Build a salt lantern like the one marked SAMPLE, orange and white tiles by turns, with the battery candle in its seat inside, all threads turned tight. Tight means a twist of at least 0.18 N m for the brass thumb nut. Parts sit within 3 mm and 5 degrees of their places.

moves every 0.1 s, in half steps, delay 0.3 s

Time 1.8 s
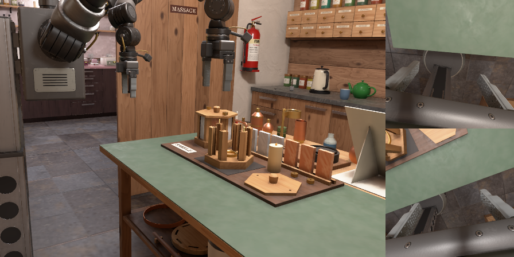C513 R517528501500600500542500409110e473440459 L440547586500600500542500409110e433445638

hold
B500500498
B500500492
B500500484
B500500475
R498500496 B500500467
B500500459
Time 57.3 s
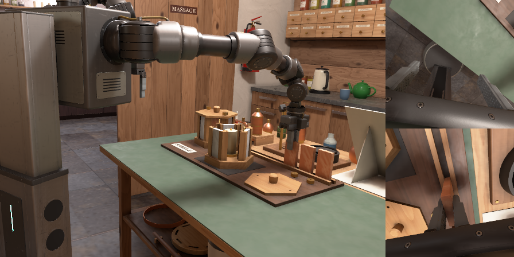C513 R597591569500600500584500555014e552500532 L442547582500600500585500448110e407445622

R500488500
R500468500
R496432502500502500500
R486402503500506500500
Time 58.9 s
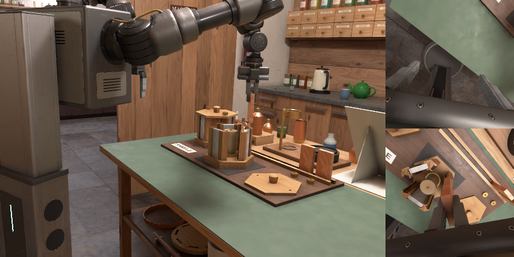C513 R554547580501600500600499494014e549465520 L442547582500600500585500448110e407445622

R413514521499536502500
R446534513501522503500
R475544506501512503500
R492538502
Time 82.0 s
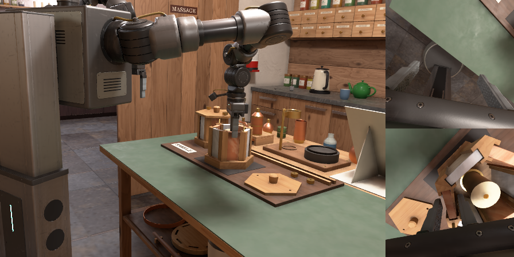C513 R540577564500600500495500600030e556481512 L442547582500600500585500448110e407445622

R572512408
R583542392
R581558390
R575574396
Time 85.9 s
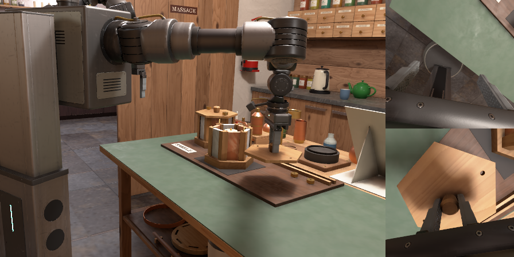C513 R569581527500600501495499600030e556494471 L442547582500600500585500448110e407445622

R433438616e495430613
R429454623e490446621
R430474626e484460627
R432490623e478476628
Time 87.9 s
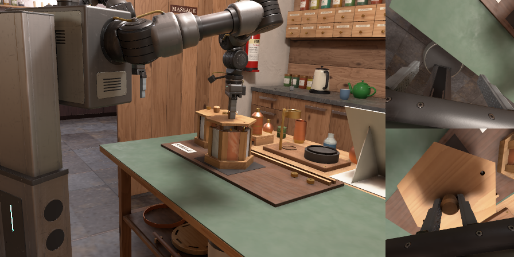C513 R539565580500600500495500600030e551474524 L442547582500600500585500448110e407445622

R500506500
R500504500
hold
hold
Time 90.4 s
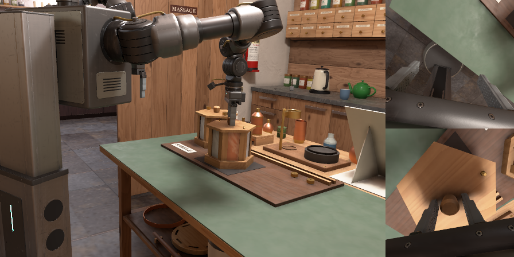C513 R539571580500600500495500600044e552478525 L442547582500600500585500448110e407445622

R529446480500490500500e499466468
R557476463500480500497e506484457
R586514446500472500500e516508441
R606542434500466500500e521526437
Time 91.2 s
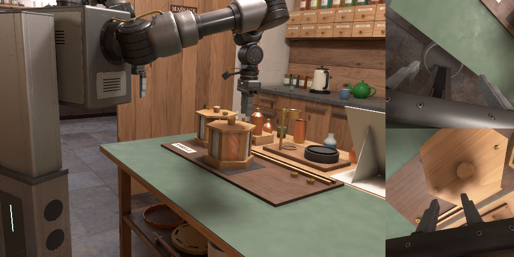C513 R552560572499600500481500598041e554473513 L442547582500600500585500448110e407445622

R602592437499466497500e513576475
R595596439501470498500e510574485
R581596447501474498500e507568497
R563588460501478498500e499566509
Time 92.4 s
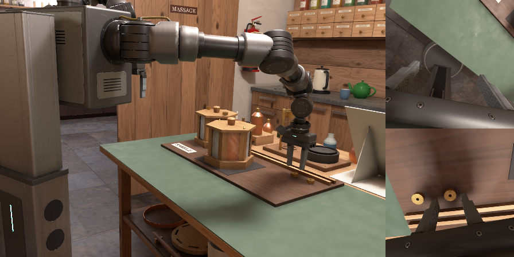C513 R595601545500600500437500578041e558502505 L442547582500600500585500447110e407445622

R499520502
R497530501
R500532500
R500528500
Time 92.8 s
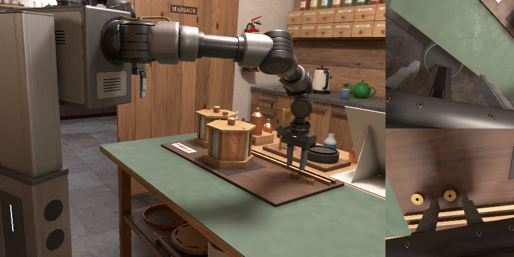C513 R595602545500600500437500578041e558502505 L442547582500600500585500448110e407445622

R500520500500500500460
R500512500
R500506500
R500502500
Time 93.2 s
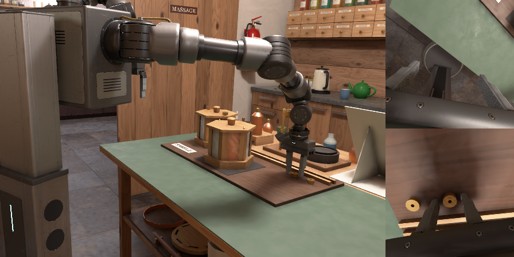C513 R595608545500600500437500578041e558506507 L442547582500600500585500448110e407445622

hold
hold
hold
hold
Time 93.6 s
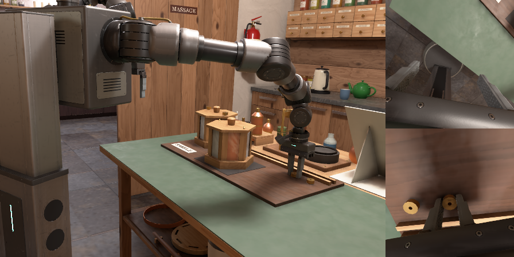C513 R595609545500600500437500578025e558507508 L442547582500600500585500448110e407445622

R500484500
R497464501500498500500
R490434505500484500500
R475414510500466500500
R459402519500440500500
R447402523500418500500
R439410525497404501500
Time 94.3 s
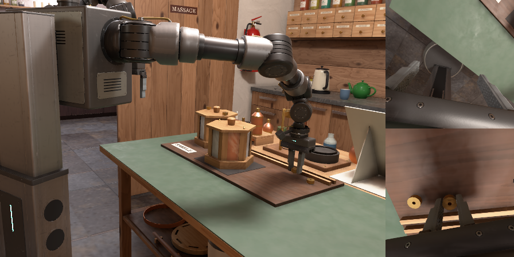C513 R594603546500600500434500576025e558503505 L442547582500600500585500448110e407445622

R436416526497398501500e495440492
R432422528499396502500e493438500
R432426528499396502500e493448500
R432430528499394502500e491452506
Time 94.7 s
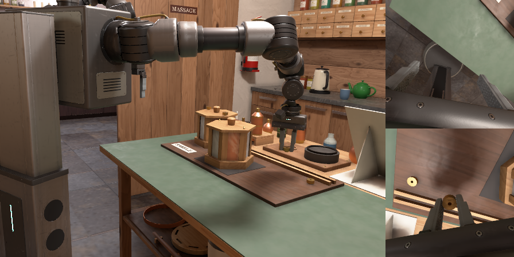C513 R585585550501600500407500535025e558491500 L442547582500600500585500448110e407445622

R432434528499394502500e491454511
R431440530499394502500e489454517
R431446530499394502500e489458517
R431454530499394502500e489462521
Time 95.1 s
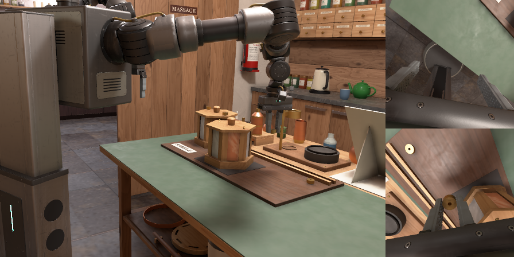C513 R572570555501600500406501467025e557480499 L442547582500600500585500448110e407445622

R434460529500398500500e488464523
R445476524500412500500
R455494519499432502500
R472514511499458502500
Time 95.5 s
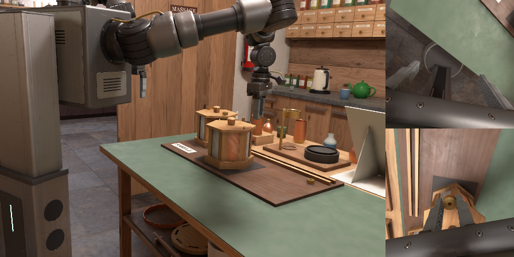C513 R559559560500600500451500413025e555472502 L442547582500600500585500448110e407445622

R487524506500480500500
R497520501500494500500
hold
hold
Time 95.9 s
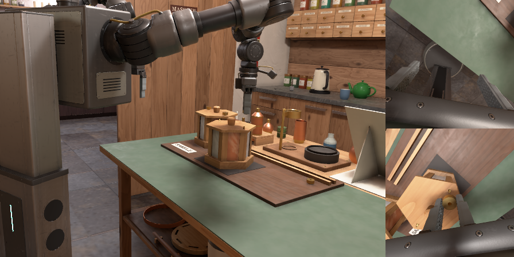C513 R550557564500600500497500400025e554469507 L442547582500600500585500448110e407445622

hold
hold
R500516500
R500532500
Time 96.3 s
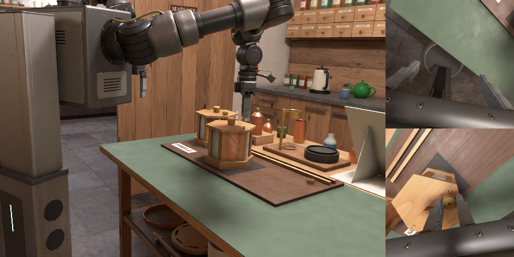C513 R550560564500600500500500400025e554470507 L442547582500600500585500448110e407445622

R500538500
R500530500
R500522500
R498516499
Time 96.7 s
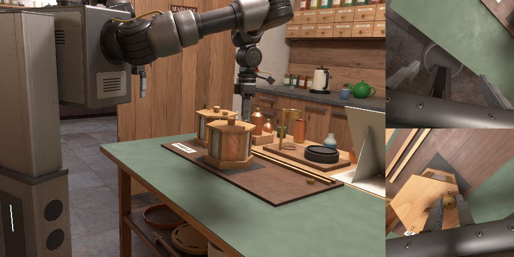C513 R550563564500600500500500400025e554472508 L442547582500600500585500448110e407445622

R498514499
R498514499
R500510500
R500504500502500501500
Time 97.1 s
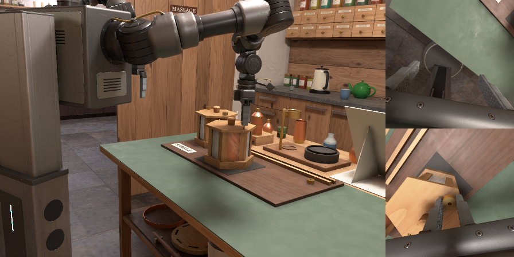C513 R550568564500600500500500400025e555474509 L442547582500600500585500448110e407445622

hold
hold
hold
R500502500500548500500
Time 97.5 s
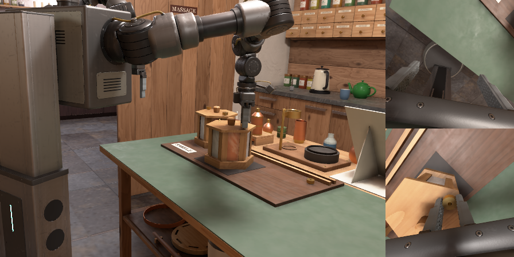C513 R549570564500600500500500400025e555476509 L442547582500600500585500448110e407445622

R500502500500598500500e501506503
R500502500500628500500
R502502501500632500500
R502502501500632500500
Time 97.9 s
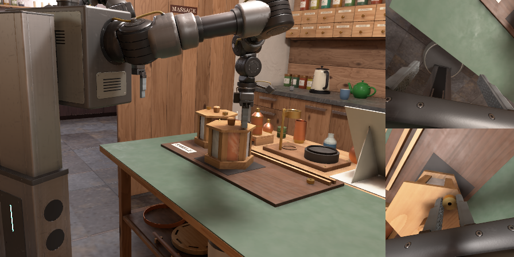C513 R549570564500600500482500402025e555476509 L442547582500600500585500448110e407445622

R502502501500634500500e502508497
R500502500500632500500
R500502500500632500500
R500502500500632500500
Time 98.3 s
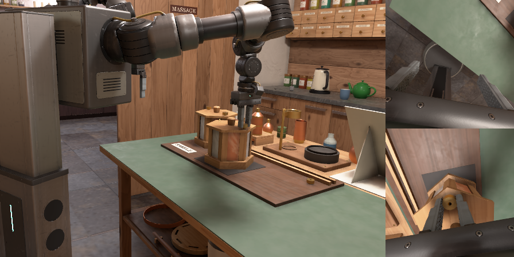C513 R550570564500600500412500452025e556478508 L442547582500600500585500448110e407445622

R500502500500632500500
R500502500500632500500e501508503
R500502500500634500500e498492503
R500502500500632500500
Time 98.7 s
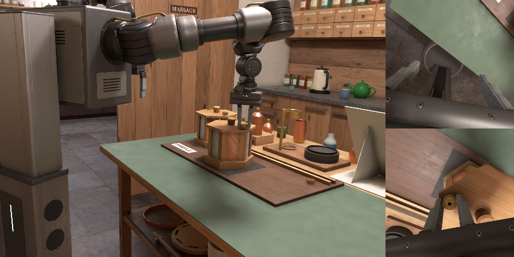C513 R550570564500600500408500538025e556480508 L442547582500600500585500448110e407445622

R500502500500632500500e499498502
R500502500500632500500
R500502500500632500500
R500502500500632500500e499496502
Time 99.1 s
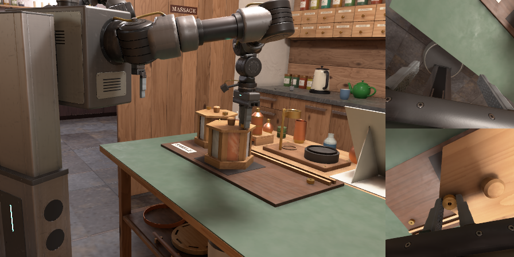C513 R550570564500600500472500596025e556480508 L442547582500600500585500448110e407445622

R500502500500632500500
R500502500500632500500e499496502
R500502500500632500500
R500502500500634500500e500498500
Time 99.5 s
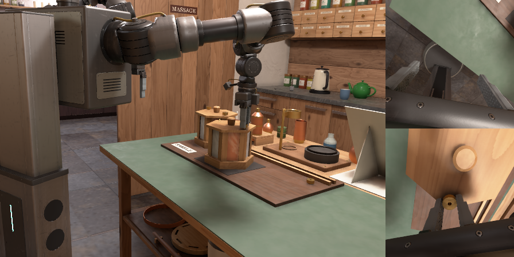C513 R550570564500600500557500582025e557481507 L442547582500600500585500448110e407445622

R499502502500634500500e499492502
R499502502500632500500
R500502500500622500500
R500502500500582500500
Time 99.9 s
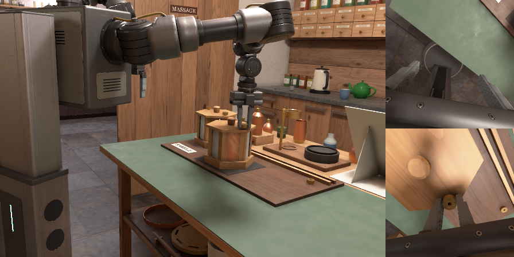C513 R550570564500600500600500507025e557481508 L442547582500600500585500448110e407445622

R500502500500536500500
hold
hold
R500502500500500500510
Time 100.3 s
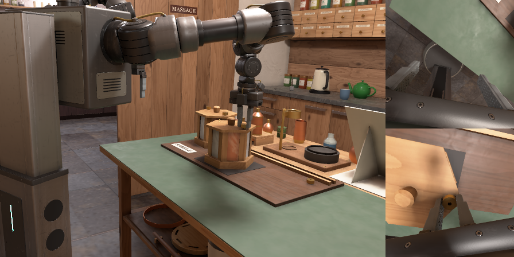C513 R550570564500600500582500442025e557481508 L442547582500600500585500448110e407445622

R500502500500500500508e499494502
hold
hold
R499498502500490500500
R499498502500450500500
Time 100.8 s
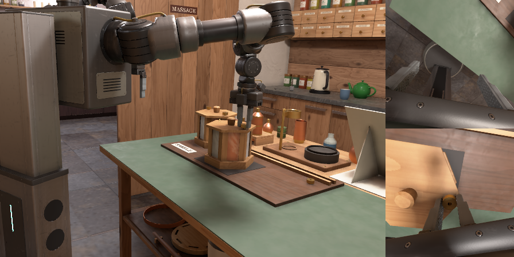C513 R550570564500600500581500441031e557481508 L442547582500600500585500448110e407445622

R500498500500404500500
R500500500500376500500e498488499
R500500500500370500500
R500498500500368500500
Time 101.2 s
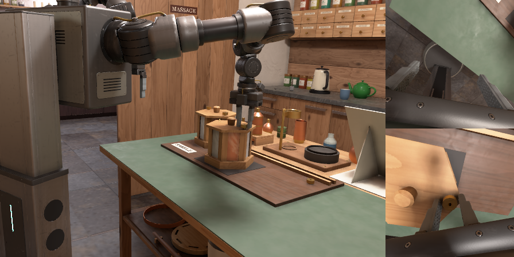C513 R550570564500600500587500451033e556481508 L442547582500600500585500448110e407445622

R500498500500366500500e497486501
R500500500500368500500
R500500500500368500500
R499500502500368500500e497488505
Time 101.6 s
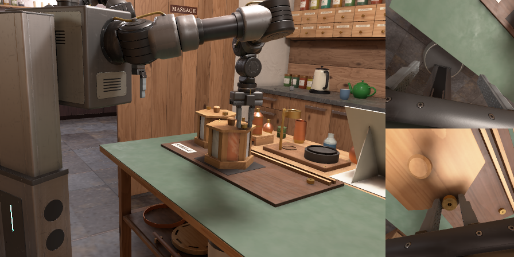C513 R550570564500600500594500533033e556479508 L442547582500600500585500448110e407445622

R499498502500368500500
R498500499500368500500
R500500500500368500500e501504498
R501500498500368500500
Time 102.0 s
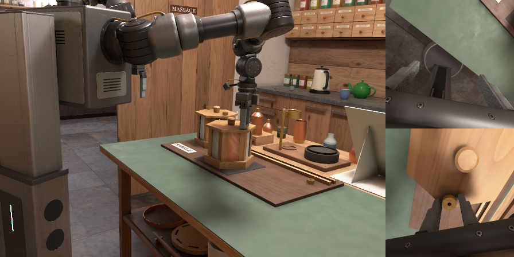C513 R550570564500600500533500594033e556477509 L442547582500600500585500448110e407445622

R500500500500368500500
R500500500500368500500
R499498502500366500500e501504498
R500498500500368500500
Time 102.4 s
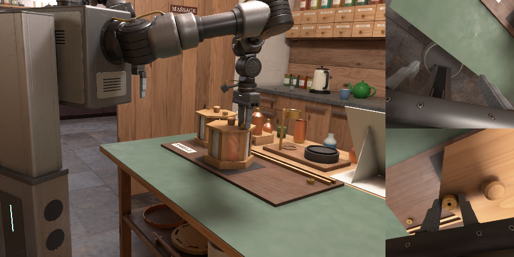C513 R550570564500600500448500585033e555476509 L442547582500600500585500448110e407445622

R500500500502370501500
R500500500500370500500
R498500499500366500500
R498500499500368500500
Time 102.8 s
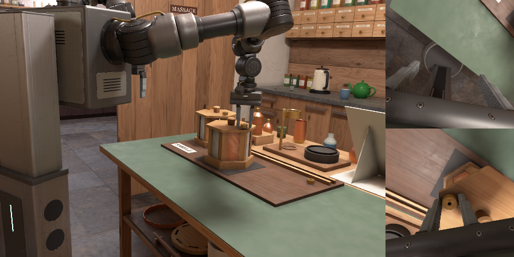C513 R550570564500600500403500523033e555476509 L442547582500600500585500448110e407445622

R500500500500368500500
R500498500500368500500
R500500500500374500485
R500500500500418500500
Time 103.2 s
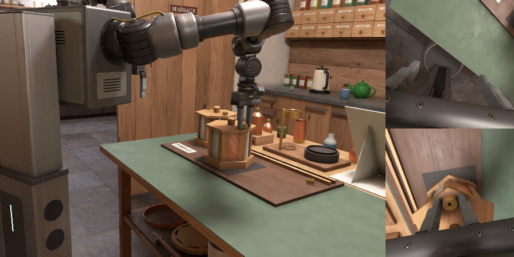C513 R550570564500600500427500431033e555475509 L442547582500600500585500448110e407445622

R500500500500462500500
hold
R500500500500508500500
R500500500500550500500
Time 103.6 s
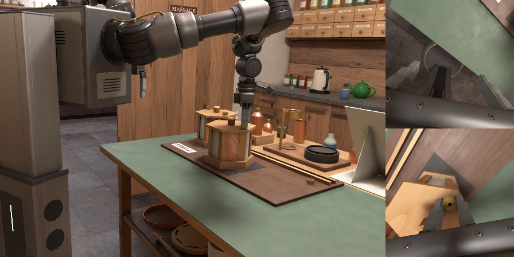C513 R550570564500600500497500400025e555474509 L442547582500600500585500448110e407445622

R500500500500596500490
R500500500500626500500
R500500500500632500500e503512499
R500500500500632500500
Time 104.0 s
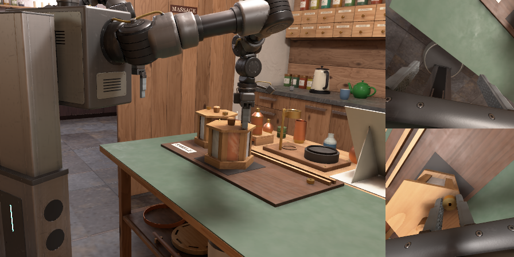C513 R550570564500600500490500401025e555475509 L442547582500600500585500448110e407445622

R500500500500630500500
R500500500500632500500e502506497
R500500500500632500500
R500500500500634500500
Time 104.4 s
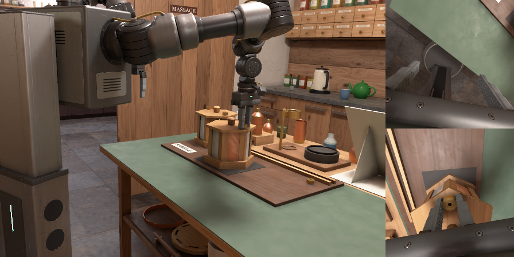C513 R550570564500600500418500443024e556477509 L442547582500600500585500448110e407445622

R500500500500632500500
R500500500500634500500
R500500500500632500500e502508497
R500500500500632500500
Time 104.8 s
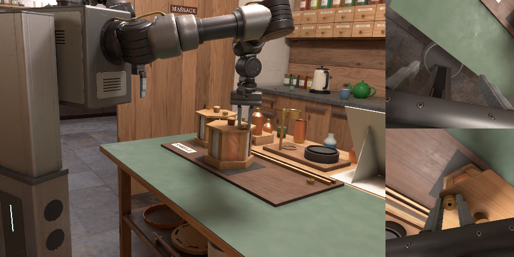C513 R550570564500600500401500516024e556479508 L442547582500600500585500448110e407445622

R500500500500632500500e498490503
R500500500500632500500
R500500500500632500500e499496502
R500500500500632500500
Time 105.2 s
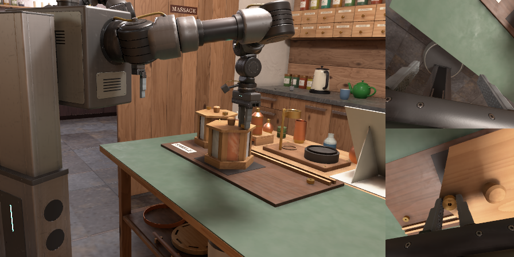C513 R550570564500600500461500592024e557482508 L442547582500600500585500448110e407445622

R500500500500632500500e500502500
R500500500500634500500e498492503
R500500500500632500500
R500500500500632500500
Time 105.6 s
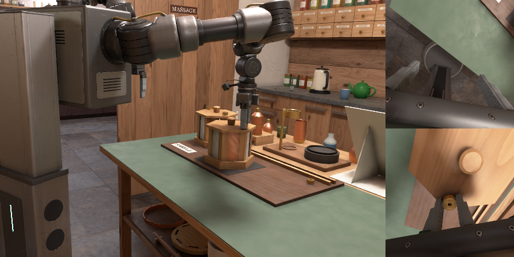C513 R550570564500600500537500593024e557481508 L442547582500600500585500448110e407445622

R500500500500630500500e502508497
R500500500500632500500e498492503
R500500500500624500500
R500500500500584500500e498492503
